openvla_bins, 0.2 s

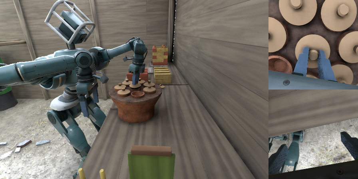R -189 75 631, 5 92 38, -10 39 -92, 110. L 6 -47 904, -12 87 48, 58 -33 75, 19. Base. Camera 527, -5 -92 -38

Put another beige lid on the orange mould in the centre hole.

128 128 128 128 128 128 254 128 133 130 128 128 128 82 128 128 128
